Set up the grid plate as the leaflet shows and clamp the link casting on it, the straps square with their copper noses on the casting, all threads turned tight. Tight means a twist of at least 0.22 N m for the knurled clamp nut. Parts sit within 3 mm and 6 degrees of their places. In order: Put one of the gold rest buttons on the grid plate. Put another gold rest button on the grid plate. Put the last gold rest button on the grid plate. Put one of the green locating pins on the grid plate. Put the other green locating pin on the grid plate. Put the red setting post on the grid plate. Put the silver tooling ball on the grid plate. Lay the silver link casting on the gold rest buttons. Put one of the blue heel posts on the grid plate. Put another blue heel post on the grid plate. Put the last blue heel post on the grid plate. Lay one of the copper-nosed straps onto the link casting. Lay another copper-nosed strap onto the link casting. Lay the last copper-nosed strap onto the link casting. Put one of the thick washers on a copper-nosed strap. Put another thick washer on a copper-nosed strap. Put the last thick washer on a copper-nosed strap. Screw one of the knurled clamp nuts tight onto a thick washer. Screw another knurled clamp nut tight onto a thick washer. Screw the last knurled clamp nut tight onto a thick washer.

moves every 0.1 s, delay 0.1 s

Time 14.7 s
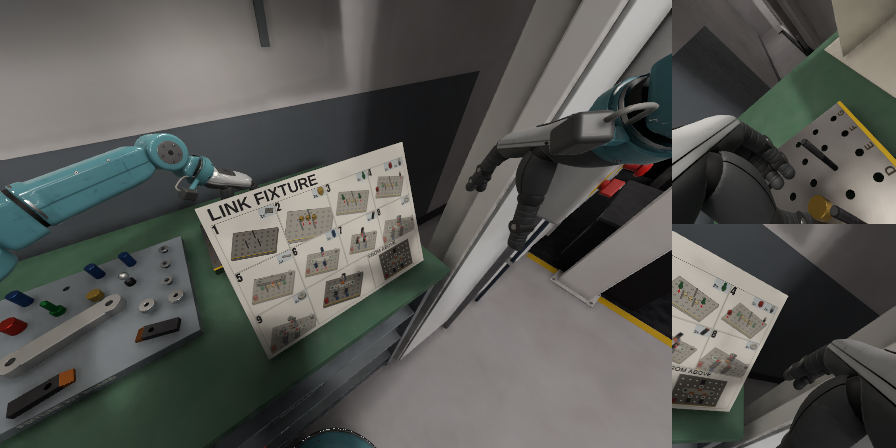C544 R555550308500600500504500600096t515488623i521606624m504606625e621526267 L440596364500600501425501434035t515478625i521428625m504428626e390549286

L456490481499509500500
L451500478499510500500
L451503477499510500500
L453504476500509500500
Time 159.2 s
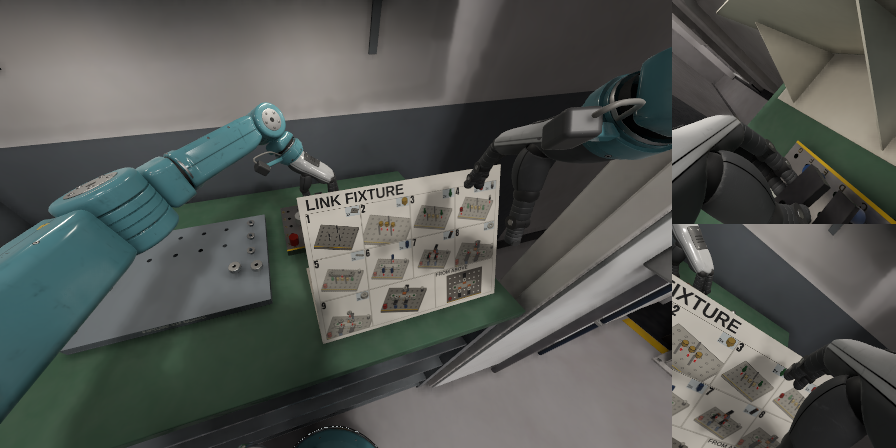C544 R555550310500600500504500600096t515488623i521606624m504606625e617538276 L492592364500600499401500490019t515471624i521438625m504437626e433549305

L523511509501490500500
L511513505501495500500
L504508502
L501502501501499500500
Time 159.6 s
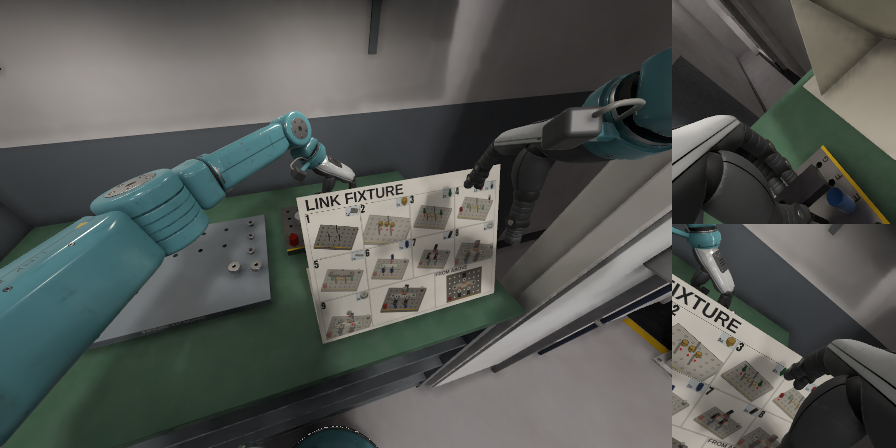C544 R555550310500600500504500600096t515488623i521606624m504606625e617538275 L504596368500600499404500473019t515471624i521438625m504437626e442550305

hold
hold
hold
L500502499501501499500
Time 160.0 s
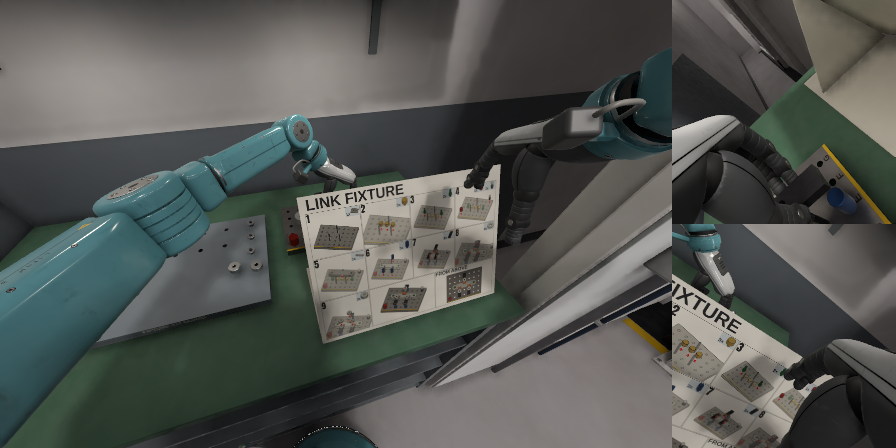C544 R555550310500600500504500600096t515488623i521606624m504606625e617538276 L504597369500600500404500473019t515471624i521438625m504437626e442550305

L501504499
L501507500
L501509500
L500513499e500503500
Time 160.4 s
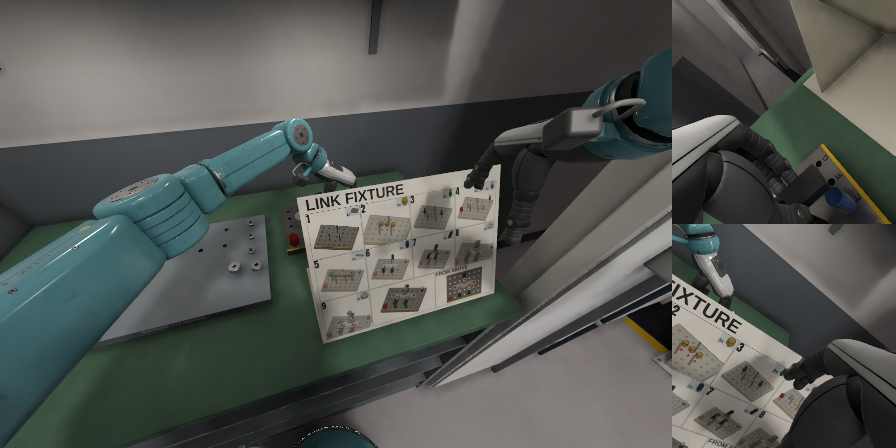C544 R555550310500600500504500600096t515488623i521606624m504606625e617538276 L504599369501600501404501474019t515471624i521438625m504437626e442552305

L500516500
L499517500
L500516500
L500509500
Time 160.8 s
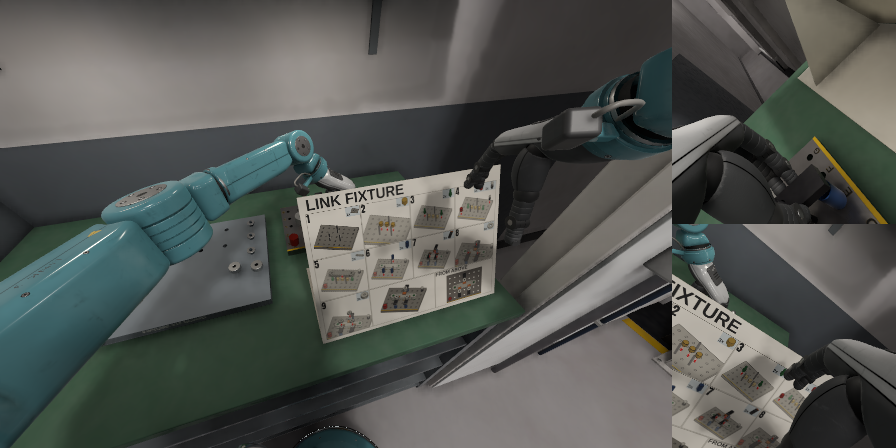C544 R555550310500600500504500600096t515488623i521606624m504606625e617538276 L504605368501600501404501474019t515471624i521438625m504437626e442554304

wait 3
L500501500t501491498i500505499m500503499
Lt500501500i500501500m500501500
Li500499500m500499500
Lt500501500i500498500m500498500
Lt500501500i500498500m500497500
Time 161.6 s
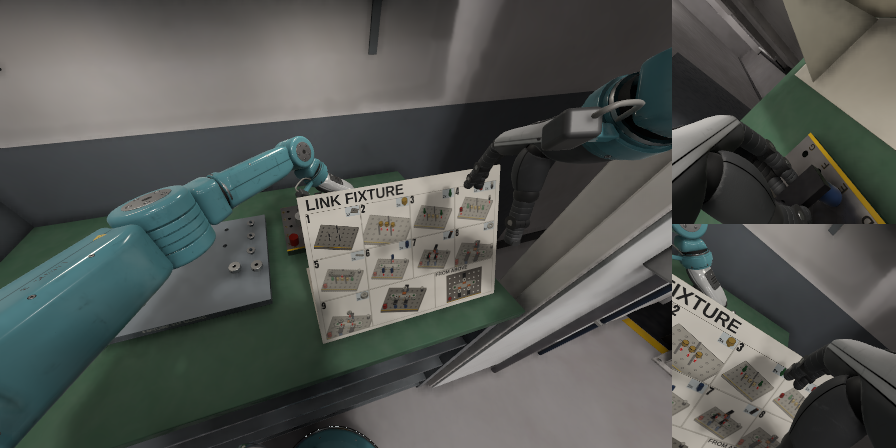C544 R555550310500600500504500600096t515488623i521606624m504606625e617538276 L504607369501600501404501474022t515473625i521437626m504437626e443555304

Lt500502500i500497500m500497500
Lt500505500i500495500m500495500
Lt500503500
Lt500501500
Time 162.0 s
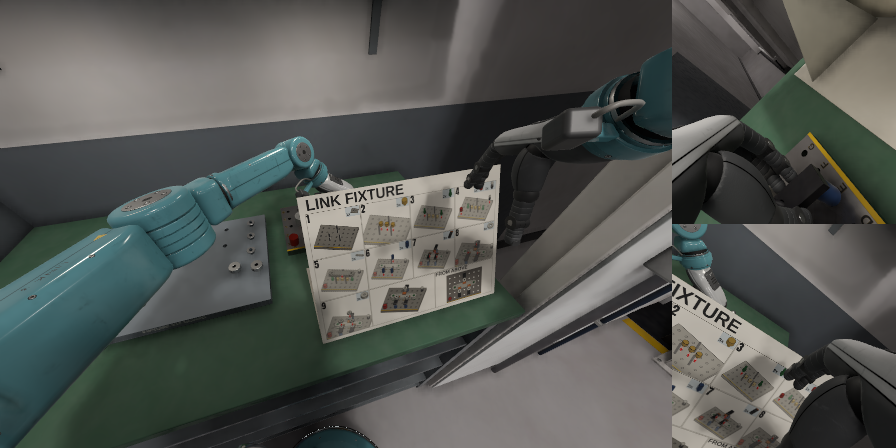C544 R555550310500600500504500600096t515488623i521606624m504606625e617538276 L504607368501600501404501474027t515475625i521433626m504433626e443555304

hold
L500495500
L500487500
L500477500
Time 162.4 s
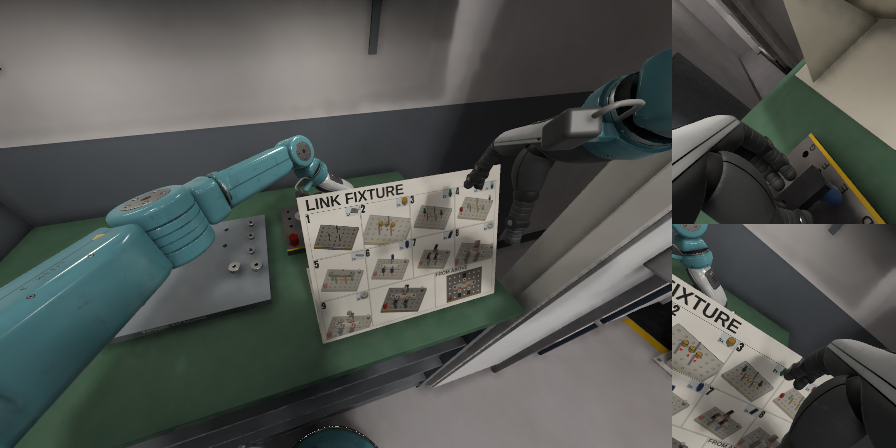C544 R555550310500600500504500600096t515488623i521606624m504606625e617538276 L504606368501600501404501473031t515477625i521430626m504430626e443555304

L500470500
L500473500
hold
L500497500
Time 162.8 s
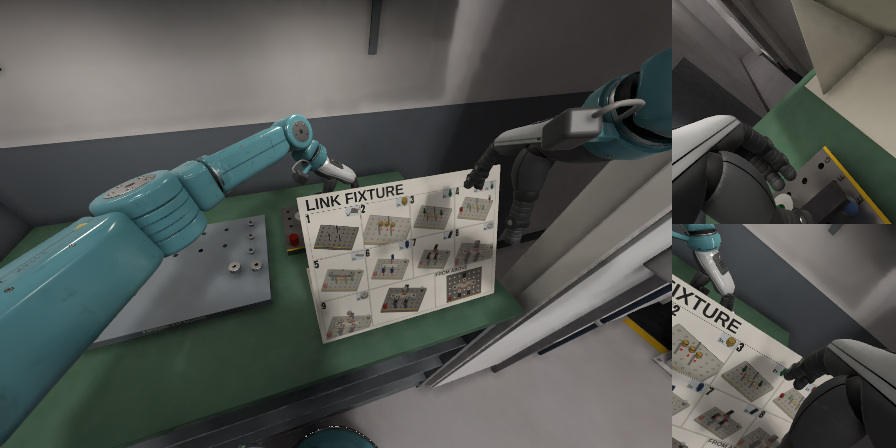C544 R555550310500600500504500600096t515488623i521606624m504606625e617538276 L504595368501600501404501474031t515476625i521430626m504430626e441549305

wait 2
Lt500501500i500498500m500501499
Lt500508501i499489501m500509495
Lt500521501i497477501m501522477
Lt500528500i495470499m502523462
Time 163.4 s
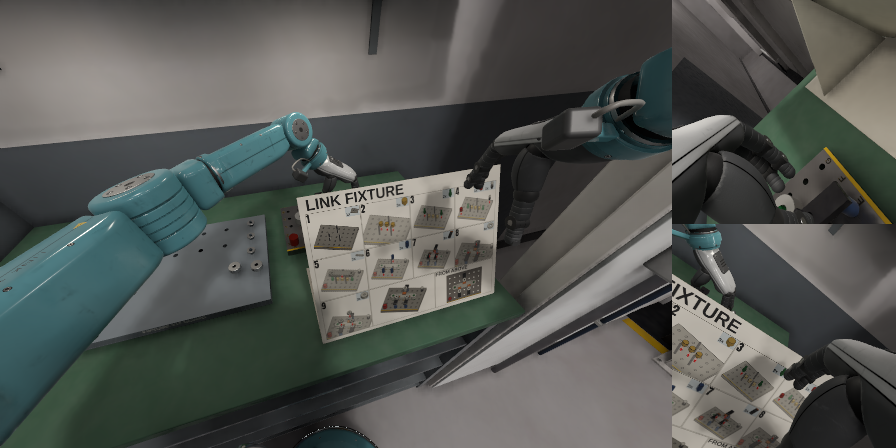C544 R555550310500600500504500600096t515488623i521606624m504606625e617538276 L504595368501600501404501474036t515481625i521424627m504436622e441549305

Lt500527498m501514461
Lt500518497i497486497m501504475
Lm501502489
Lm500501494
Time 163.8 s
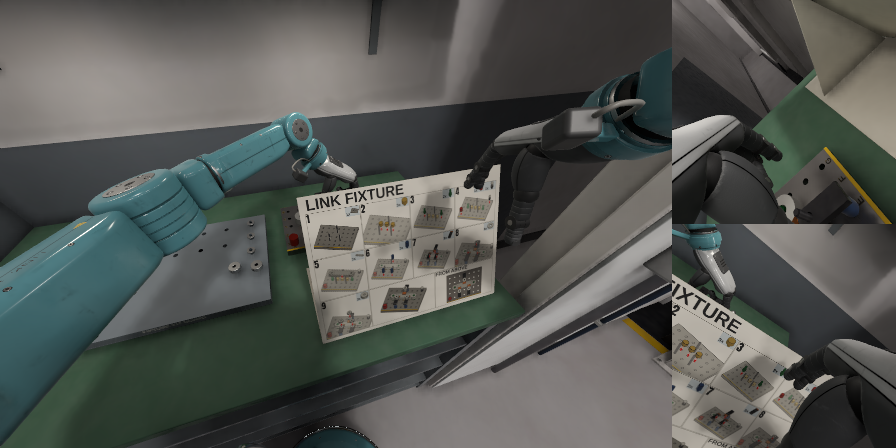C544 R555550310500600500504500600096t515488623i521606624m504606625e617538276 L504595368501600501404501474070t515510624i516397625m506455579e441549305

Lm500501496
hold
hold
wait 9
L488501498500499500500t500491502i499510502
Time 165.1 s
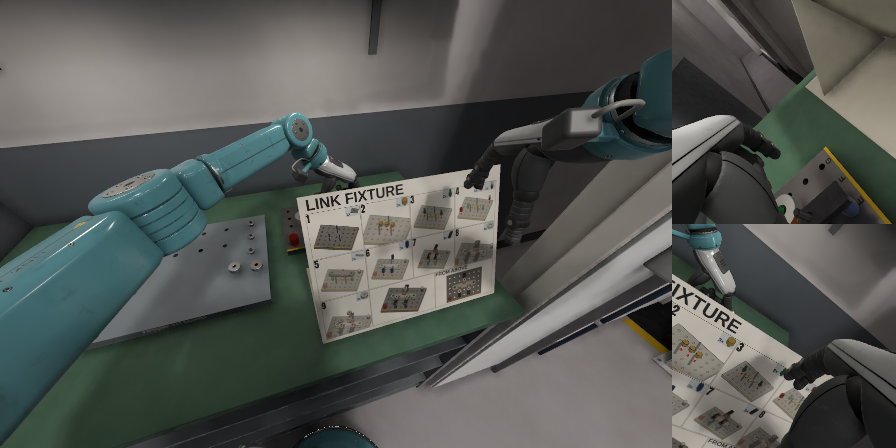C544 R555550310500600500504500600096t515488623i521606624m504606625e617538276 L504595368501600501404501474072t515513623i515394623m506457575e441549305

L475502496500497500500t500486501i499516501
L461505494500496500500t500485499i500517496e454504495
L454509493500495500500t500489495i500513490e451505492
L450511492499494500500t500490489i501512483e452507488
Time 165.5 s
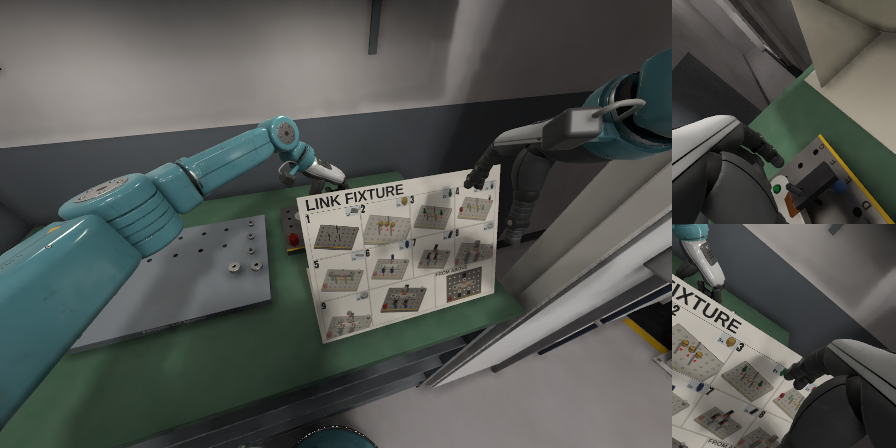C544 R555550310500600500503500600096t515488623i521606624m504606625e617538275 L495596367501600501405501470051t515499624i515410624m506457575e429551304

L450512492499494500500t501488484i501511487e455507485
L449512493499494500500t501490487i502510493
L450513492499494500500t501488492i501510498
L450512492500495500500t501490497i501505500
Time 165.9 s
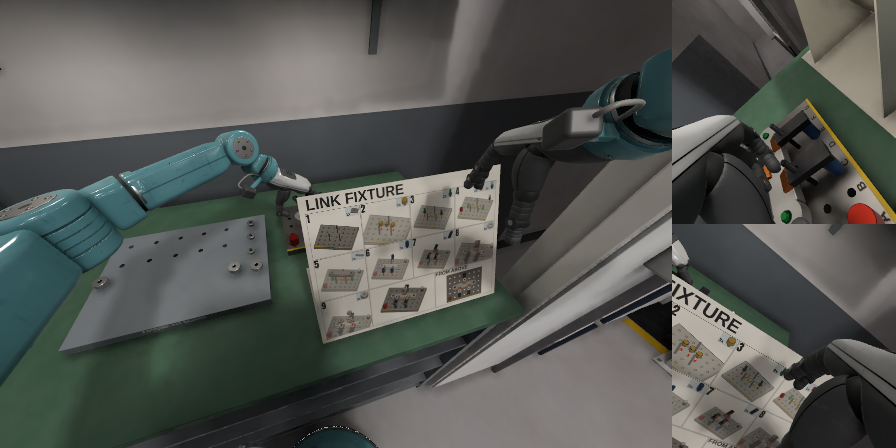C544 R555550310500600500503500600096t515488623i521606624m504606625e617538275 L471602363500600500408501461027t516484608i517427608m506457575e406554296

L450513492500495500500t500495499i500504500
L451513493499494500500i500502500
L453513493499494500500e475501481
L462512494499496501500t500499500
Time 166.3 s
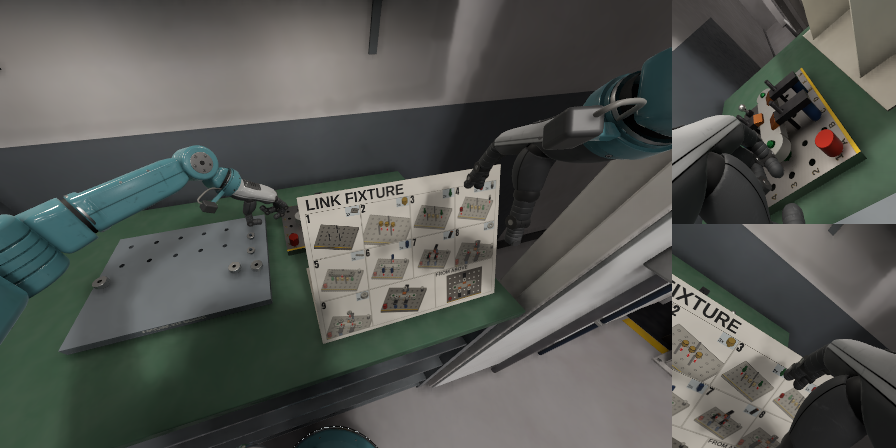C544 R555550310500600500504500600096t515488623i521606624m504606625e617538276 L452606361501600501411501454018t516477606i517431608m506457575e396556289

L473510496500497501500t501500500i500501500
L487507498t501497499i501504498m500500498
Lt500498500i500501500m500499500
Lt500497499i500503499m500500499
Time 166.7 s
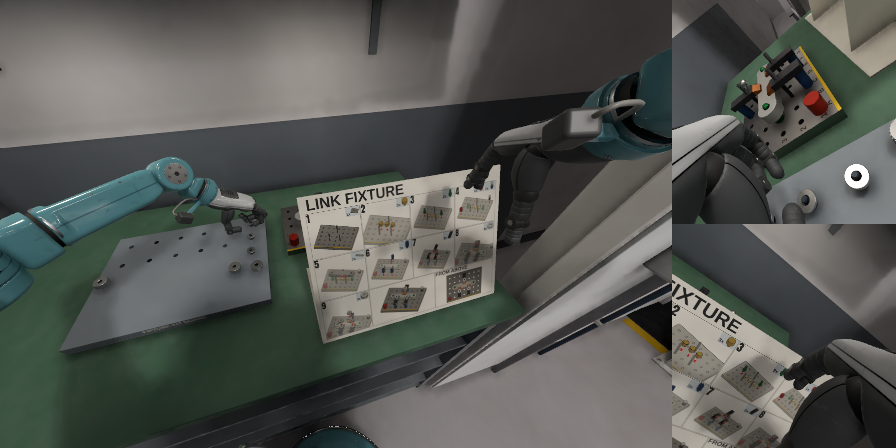C544 R555550310500600500504500600096t515488623i521606624m504606625e617538276 L440611359500600500413500450016t517476606i517433607m506457574e390557284

Lt500499501i499498501m500500501
hold
hold
L500507500t500499500i500501500
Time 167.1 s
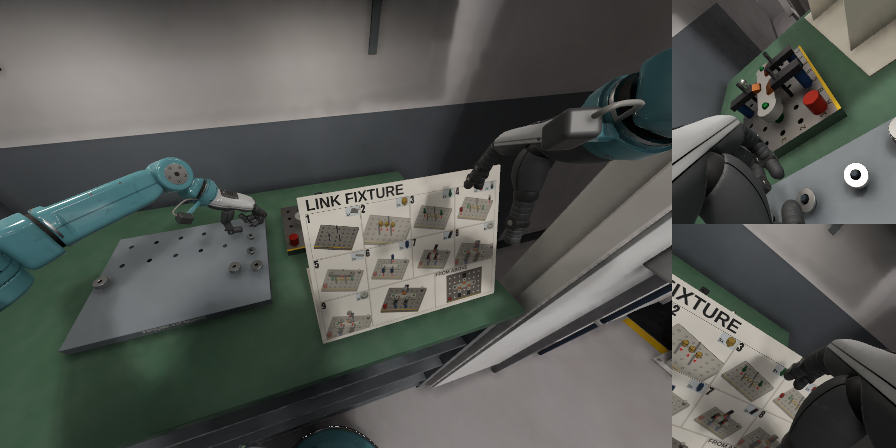C544 R555550310500600500504500600096t515488623i521606624m504606625e617538276 L440611359500600500413500450014t517474607i517433608m506457574e390557284

L500515500i500501500
L500518500
L500515500
L500509500
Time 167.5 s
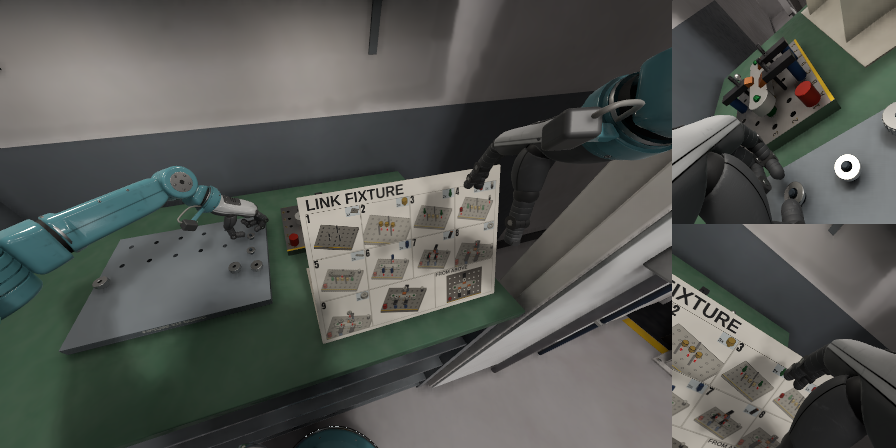C544 R555550310500600500504500600096t515488623i521606624m504606625e617538275 L440617359500600500413500450013t517473607i517433608m506457574e390559284

hold
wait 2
Lt501496500i501505500
hold
Lt500496500i500505500
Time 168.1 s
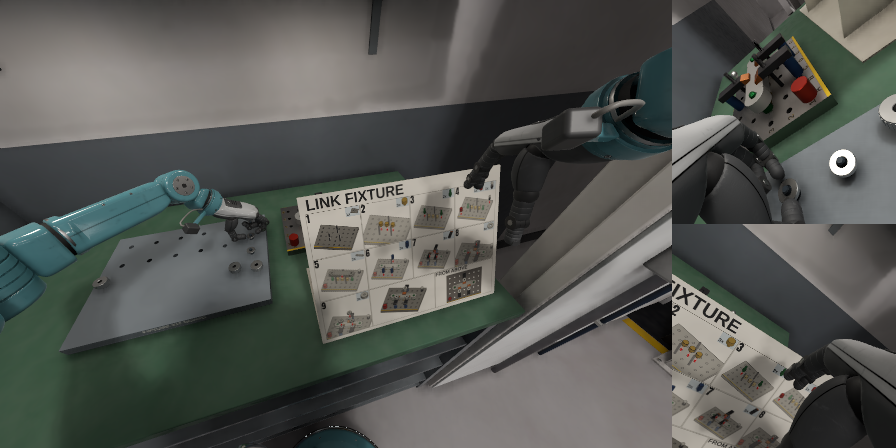C544 R555550310500600500504500600096t515488623i521606624m504606625e617538276 L440618359500600500413500450012t517472607i517434608m506457574e391560284

Li500505500
Lt500502499i500501499
Lt500499498i501503498m500500498
L499498500m500500497
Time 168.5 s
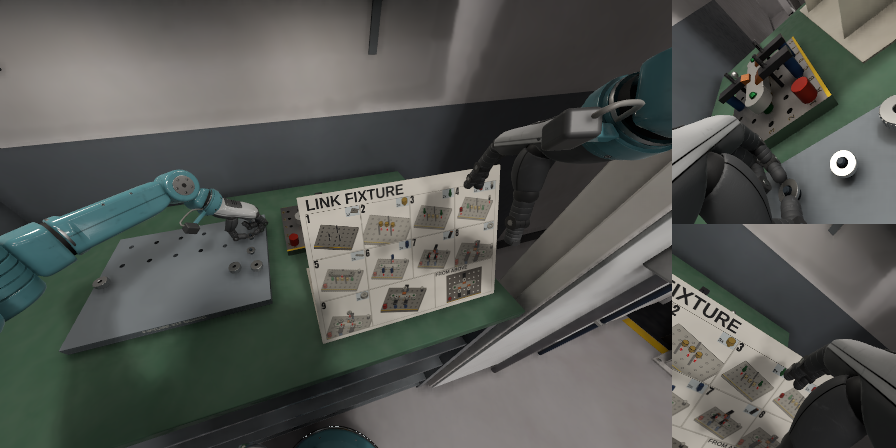C544 R555550310500600500504500600096t515488623i521606624m504606625e617538276 L440618359500600500413500450008t517471606i518438608m506457574e391560284

L500492500t500497499i500503499m500500497
L500482500i500504499m500500497
L500473500m500500497
L504464501m500500497
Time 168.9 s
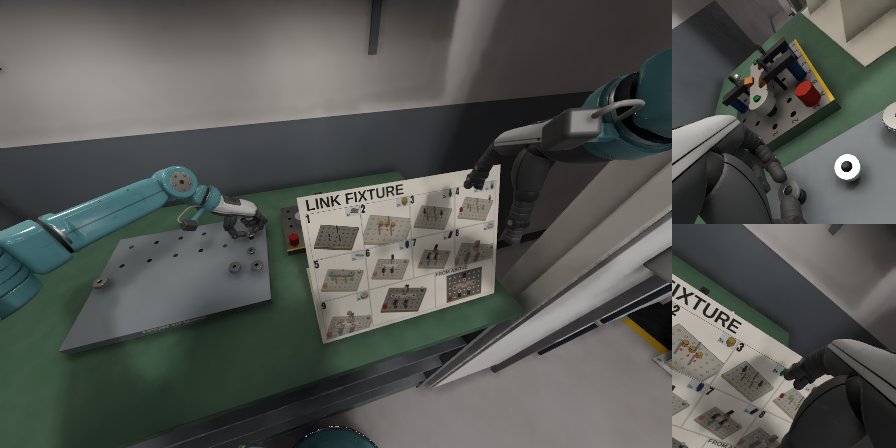C544 R555550310500600500504500600096t515488623i521606624m504606625e617538276 L440613359500600500413500450007t518470607i518438608m506457570e390558284

L512459503499500499500m500500497e502481507
L525462505
L537472508m500500497
L546483509
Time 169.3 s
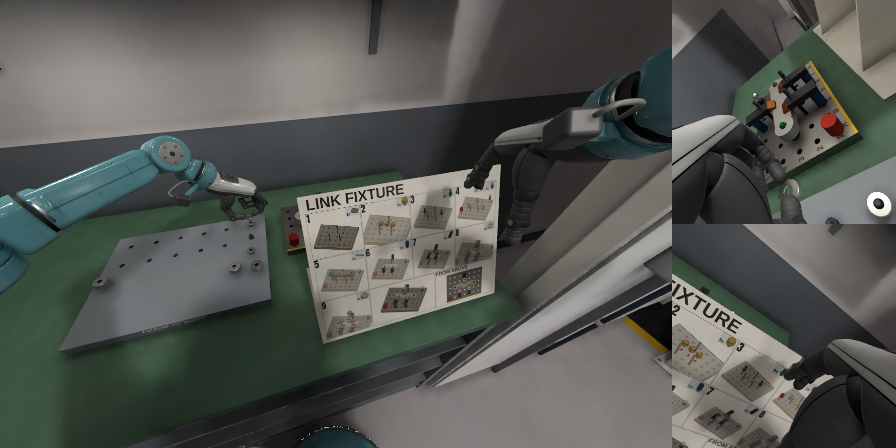C544 R555550310500600500504500600096t515488623i521606624m504606625e617538276 L445599360501600500413500450007t518470607i518438608m506457567e391552287

L549490510
L550494510m500499499
L551496510e534494519
L550501510
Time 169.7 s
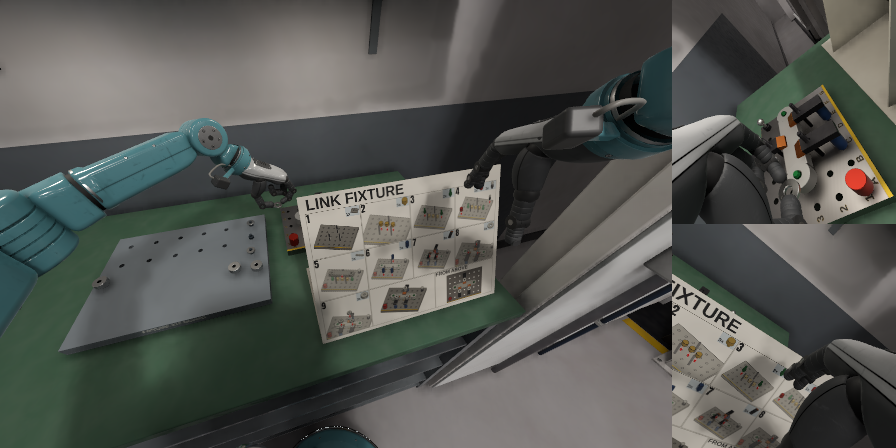C544 R555550310500600500504500600096t515488623i521606624m504606625e617538276 L465593364500600499413500450007t518470607i518438608m506456565e403550296

L548506509
L536513507
L518519503501500500500
L503518501
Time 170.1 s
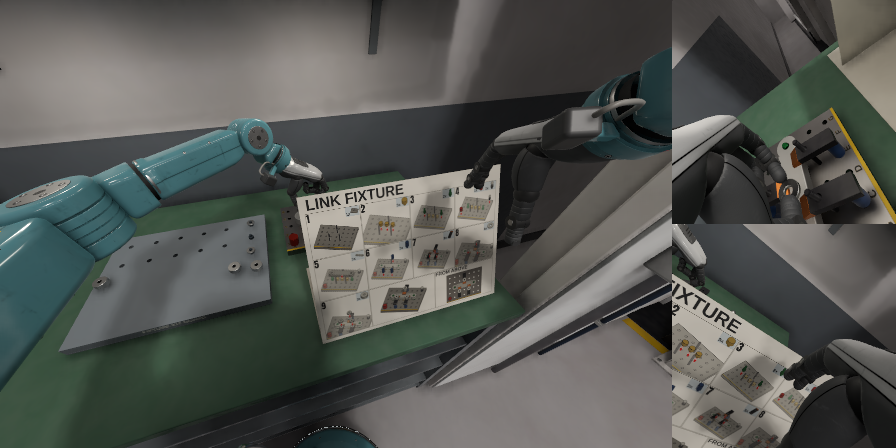C544 R555550310500600500504500600096t515488623i521606624m504606625e617538276 L485597368500600499413500450008t518470607i518438608m506456564e419551302

L499511500
hold
hold
hold
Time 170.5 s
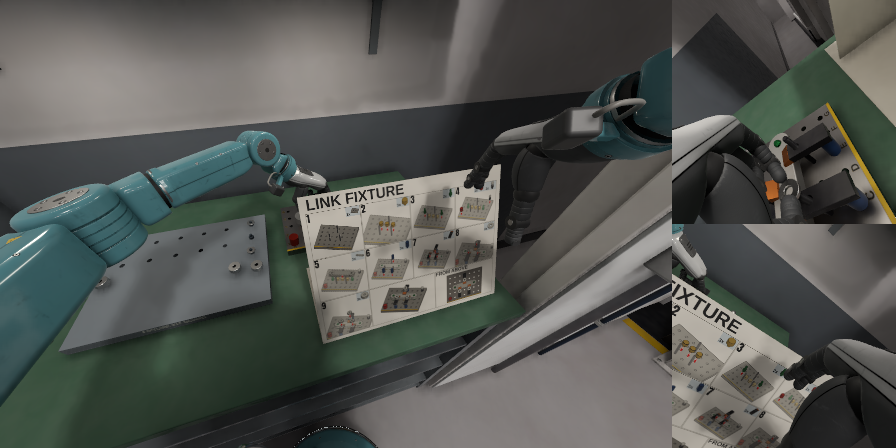C544 R555550310500600500504500600096t515488623i521606624m504606625e617538276 L486601368500600500413500450008t518470607i518438608m506456564e419553302

hold
L500503500
L500506499
L500509499
L500511500
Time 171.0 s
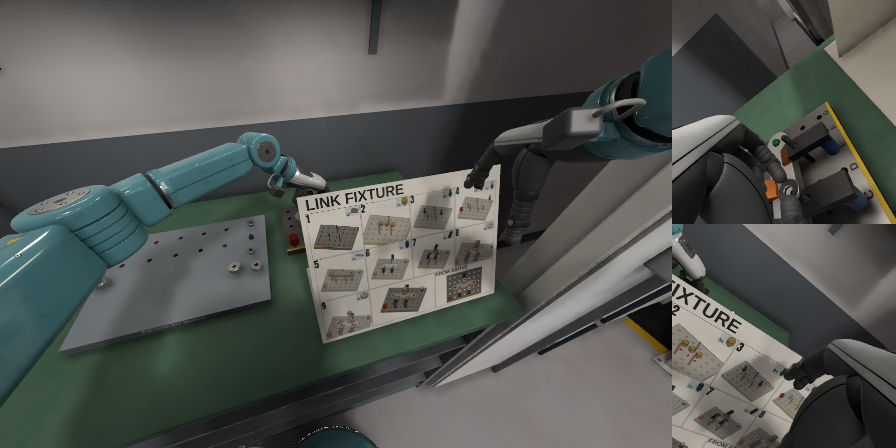C544 R555550310500600500504500600096t515488623i521606624m504606625e617538276 L486602368500600500413500450008t518470607i518438608m506456564e419553302

L500514500
L500515500
L500511500
hold
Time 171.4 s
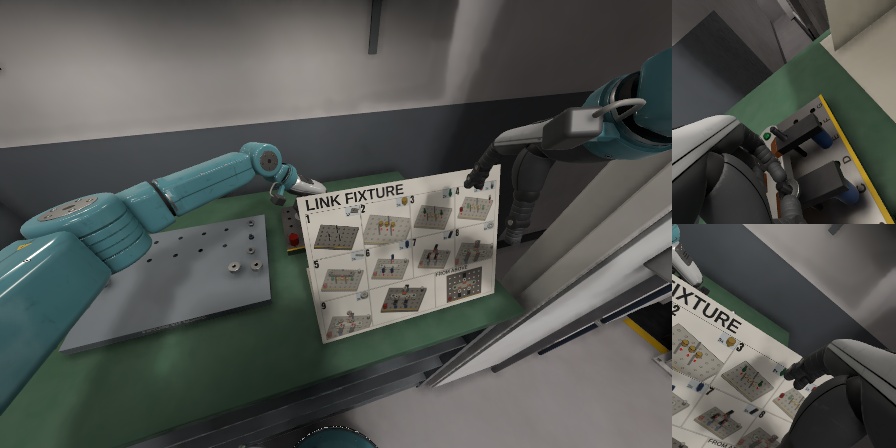C544 R555550310500600500504500600096t515488623i521606624m504606625e617538276 L486607368500600500413500450008t518470607i518438608m506456564e420556301

hold
Li501503498
Lt500499500i500501500
Lt500501500i500499500
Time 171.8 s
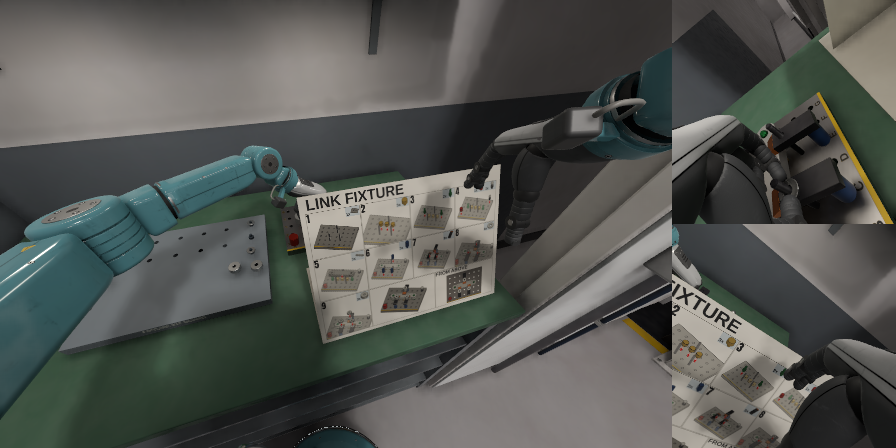C544 R555550310500600500504500600096t515488623i521606624m504606625e617538276 L486608368500600500413500450008t518470607i518438608m506456564e420557301

Lt500502500
Lt500503500i500498500
Lt500503500i500497500
Lt499503500i499495500m500500502
Lm500501506
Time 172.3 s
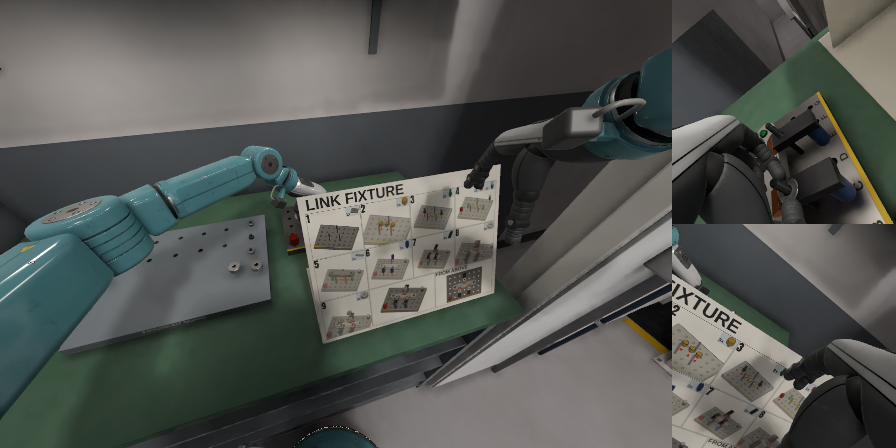C544 R555550310500600500504500600096t515488623i521606624m504606625e617538276 L486608368500600500413500450013t517473607i518435608m506456565e420557301

Lm500500506
Lm500500506
L500498500t500499500m500500504
L500487500m500500503
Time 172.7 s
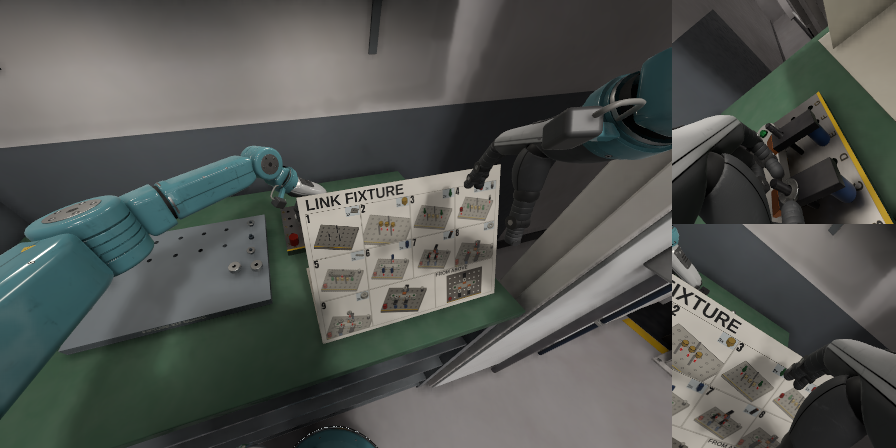C544 R555550310500600500504500600096t515488623i521606624m504606625e617538276 L486608368500600500413500450015t517474607i517432608m506456572e420557301

L497475501m500500502e496485502
L483471502e487483499
L466474503e478486495
L454483504
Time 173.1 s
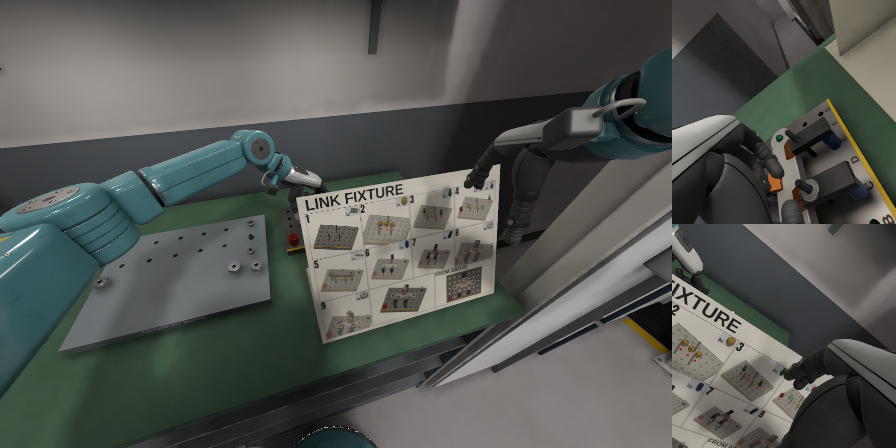C544 R555550310500600500504500600096t515488623i521606624m504606625e617538276 L481599368500600500413500450014t517473607i517432608m506456574e417552301

L448492504
L446498504
L446500505
L446503505
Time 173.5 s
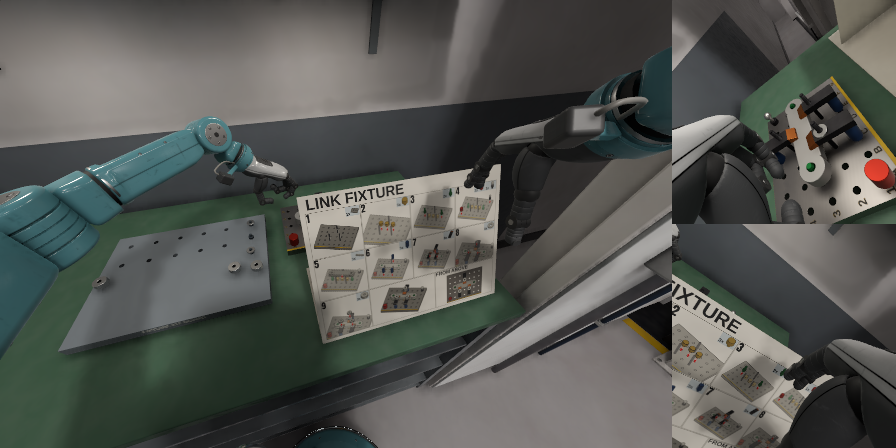C544 R555550310500600500504500600096t515488623i521606624m504606625e617538276 L456595370501600500413500450014t517473607i517432608m506456574e404551296

L448508505
L457520503e492505494
L468530502
L483533502
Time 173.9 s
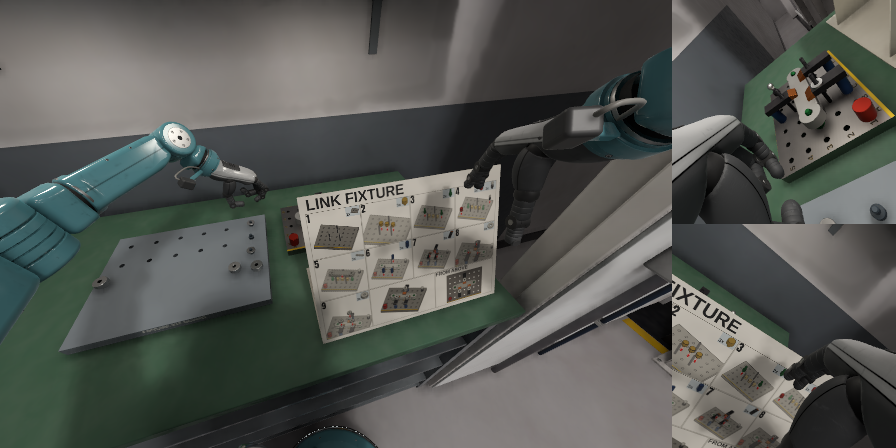C544 R555550310500600500504500600096t515488623i521606624m504606625e617538276 L438603372501600500413501450014t517473607i517432608m506456574e401554294

L494529501
L500517500
hold
hold
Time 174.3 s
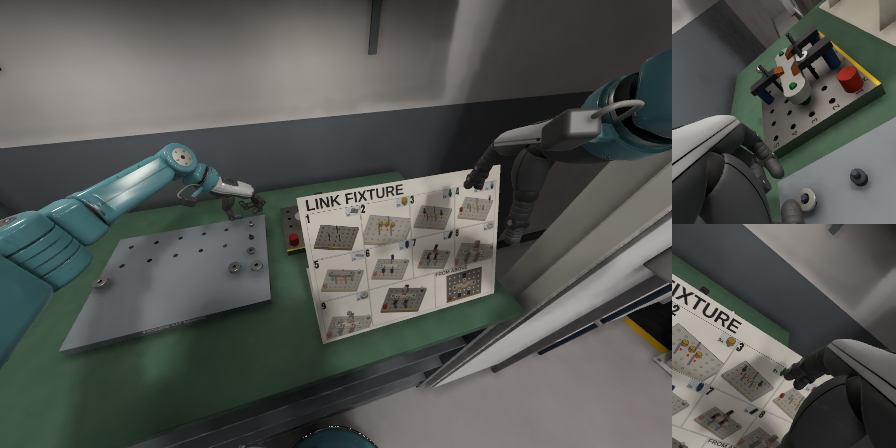C544 R555551310500600500504500600096t515488623i521606624m504606625e617538275 L436611372501600500413500450014t517473607i517432608m506456574e402557293

hold
L500507501i500501500
L501515501t501498499i501503499m500500499
L501518500t501500500i500501500m500500501
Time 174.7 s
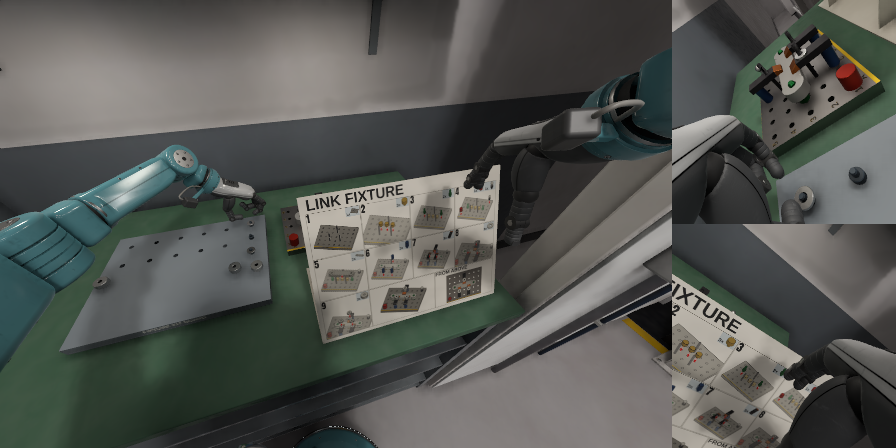C544 R555550310500600500504500600096t515488623i521606624m504606625e617538276 L436613372500600500413500450014t517473607i517432608m506456574e402558293

L501515500
L500509500m500500501
hold
hold
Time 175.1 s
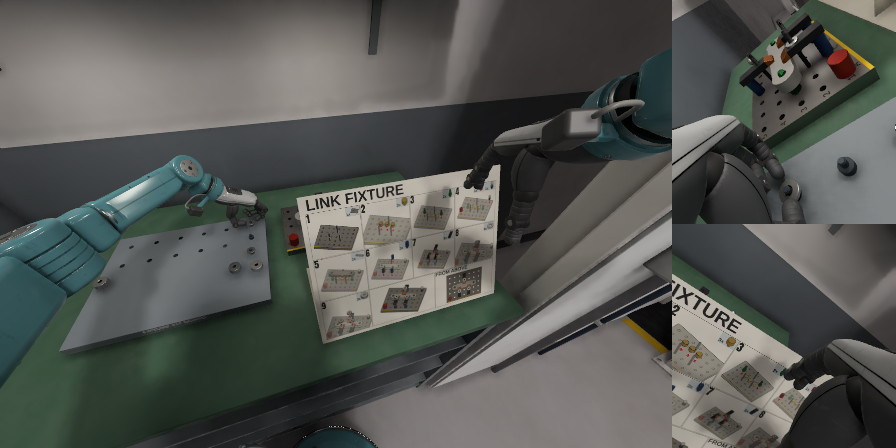C544 R555550310500600500504500600096t515488623i521606624m504606625e617538276 L437618372500600500413500450014t518473607i517433608m506456575e404561294

Lt500499500
Lt500497500i501503500
Lt500495500i501505500
Li501505500
Li500505500
Lt500501500
